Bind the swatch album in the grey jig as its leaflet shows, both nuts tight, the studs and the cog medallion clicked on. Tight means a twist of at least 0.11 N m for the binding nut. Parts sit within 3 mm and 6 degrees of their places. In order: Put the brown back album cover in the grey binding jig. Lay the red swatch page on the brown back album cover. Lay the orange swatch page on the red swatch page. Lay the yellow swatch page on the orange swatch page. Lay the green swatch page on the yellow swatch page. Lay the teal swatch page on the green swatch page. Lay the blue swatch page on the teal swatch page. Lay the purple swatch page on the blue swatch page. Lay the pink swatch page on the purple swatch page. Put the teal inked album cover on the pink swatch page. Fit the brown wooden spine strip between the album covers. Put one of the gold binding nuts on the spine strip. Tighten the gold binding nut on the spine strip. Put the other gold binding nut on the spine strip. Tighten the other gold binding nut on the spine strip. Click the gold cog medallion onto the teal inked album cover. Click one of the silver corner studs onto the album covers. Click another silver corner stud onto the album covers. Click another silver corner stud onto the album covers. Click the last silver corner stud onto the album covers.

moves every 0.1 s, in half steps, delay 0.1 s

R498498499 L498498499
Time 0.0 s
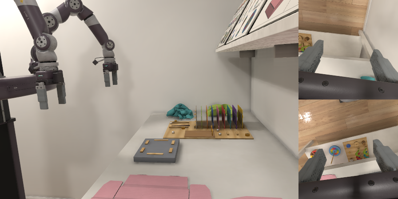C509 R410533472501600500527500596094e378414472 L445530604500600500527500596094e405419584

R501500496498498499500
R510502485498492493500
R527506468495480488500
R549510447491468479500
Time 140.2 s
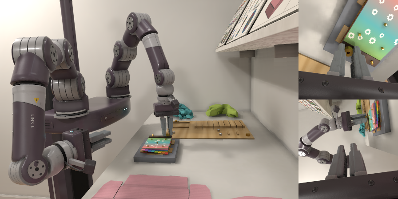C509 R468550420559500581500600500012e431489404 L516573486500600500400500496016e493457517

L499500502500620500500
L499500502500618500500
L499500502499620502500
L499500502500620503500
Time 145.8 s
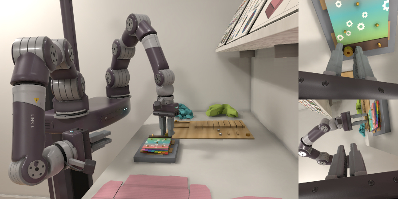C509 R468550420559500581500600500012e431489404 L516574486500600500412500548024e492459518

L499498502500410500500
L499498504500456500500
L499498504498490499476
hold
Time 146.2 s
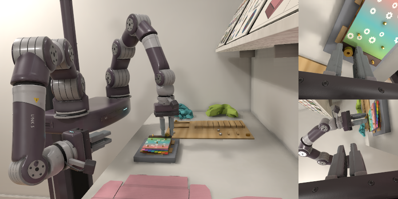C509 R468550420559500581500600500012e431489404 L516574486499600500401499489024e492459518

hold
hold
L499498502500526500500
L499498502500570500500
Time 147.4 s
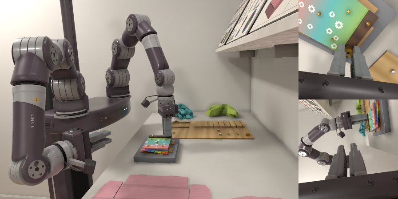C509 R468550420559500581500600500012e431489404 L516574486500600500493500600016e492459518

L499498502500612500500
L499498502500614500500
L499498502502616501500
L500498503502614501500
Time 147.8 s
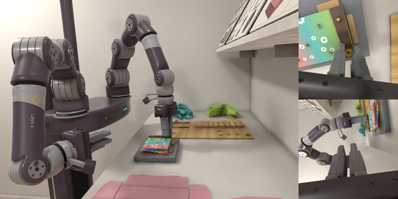C509 R468550420559500581500600500012e431489404 L516574486500600500569500572016e492459518

L500500503499614502500
L497498503499614502500
L497498503500612500500
L500498503500612500500
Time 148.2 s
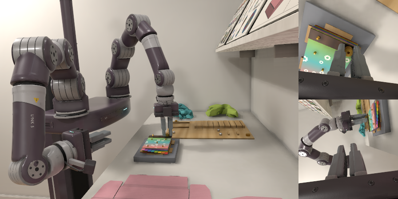C509 R468550420559500581500600500012e431489404 L516574486500600500599500485016e492459518

L500498503500614500500
L499500502500614500500
L497498503499612502500
L499498502499614502500
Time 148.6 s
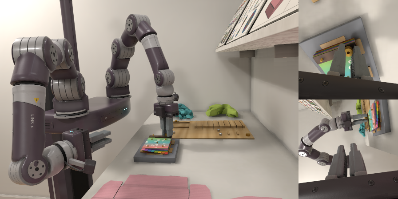C509 R468550420559500581500600500012e431489404 L516574486500600500555500416016e492459518

L499498502500614500500
L499498502500616500500
L499498502500616500500
L500498503499614502500
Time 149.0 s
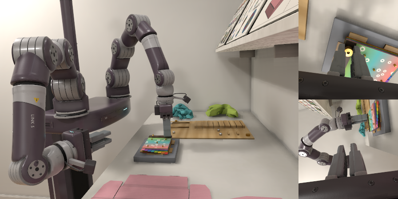C509 R468550420559500581500600500012e431489404 L516574486500600500484500401016e492459518

L499498502499588502500
L499498502500544500500
hold
hold
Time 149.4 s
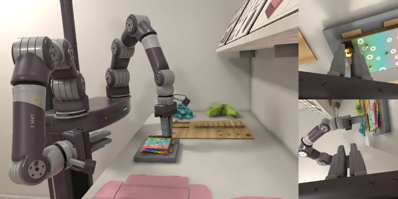C509 R468550420559500581500600500012e431489404 L516574486500600500438500422016e492459518

L499500502500500500515
L499500502500500500508
hold
hold
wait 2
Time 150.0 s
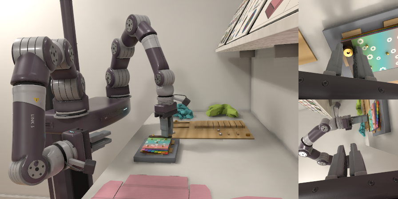C509 R468550420559500581500600500012e431490404 L516574486500600500438500422024e492459518

L500498503498492499500
L500498503498454499500
L499498504500412500500
L497498503500388500500
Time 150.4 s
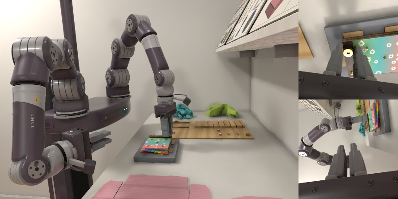C509 R468550420559500581500600500012e431489404 L516574486500600500467500406024e492459518

L499498502500386500500
L499498502500388500500
L500498503501386498500
L500498503501386498500
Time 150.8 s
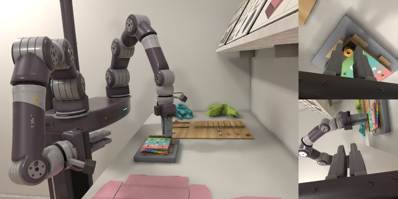C509 R468550420559500581500600500012e431489404 L516574486500600500539500408024e492459518

L499498502500388500500
L499500502500388500500
L499500502500386500500
L497498503500386500500
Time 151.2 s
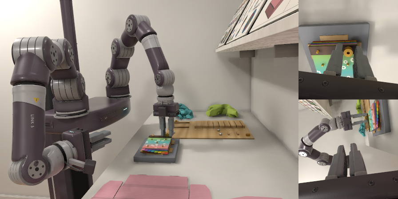C509 R468550420559500581500600500012e431489404 L516574486500600500598500479024e492459518

L497498503500386500500
L500498503501386498500
L500498503501388498500
L499498502500388500500
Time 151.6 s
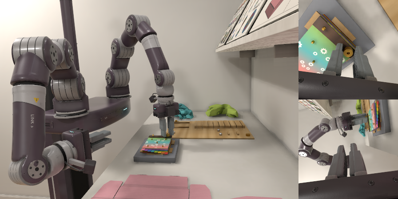C509 R468550420559500581500600500012e431489404 L516574486500600501587500550024e492459518

L499498502498386499500
L499498502498386499500
L497498503500386500500
L499498504500388500500
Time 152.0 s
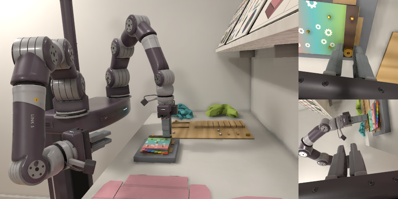C509 R468550420559500581500600500012e431489404 L516574486500600500509500600024e492459518

L500500503500386500500
L499500502500386500500
L499498502500388500500
L499498502501388498500
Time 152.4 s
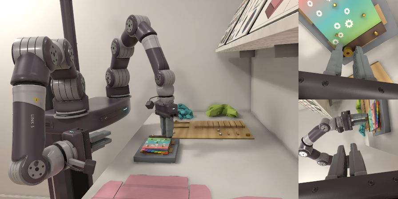C509 R468550420559500581500600500012e431489404 L516574486499600500440499580024e492460518

L499498502501386498500
L499498502498388499500
L500498503498394499500
L500498503500432500500
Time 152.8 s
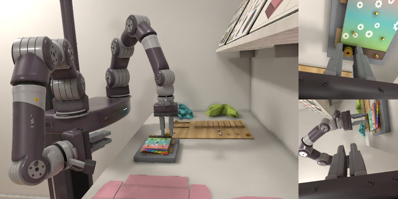C509 R468550420559500581500600500012e431489404 L516574486500600500400500500024e492459519

L499498502500474500476
hold
hold
hold
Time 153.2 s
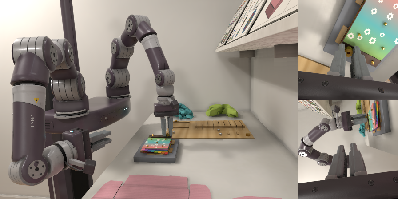C509 R468550420559500581500600500012e431489404 L516574486499600500401499488016e492459519

L499500502500508500500
L499500502500548500500
L499500502500590500500
L499500502500610500500
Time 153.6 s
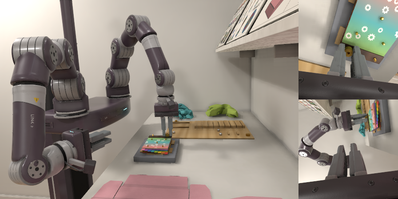C509 R468550420559500581500600500012e431489404 L516574486500600500403500523016e492460519

L499500502500614500500
L499500502499614502500
L499500502499612502500
L499500502499614502500
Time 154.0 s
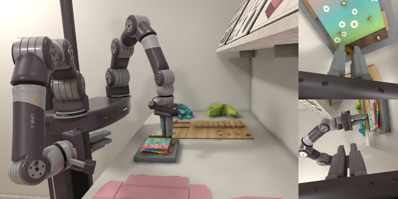C509 R468550420559500581500600500012e431490404 L516574486500600500443500582016e492460519

L500500503500614500500
L500500503500614500500
L499500502499612502500
L499500502499614502500
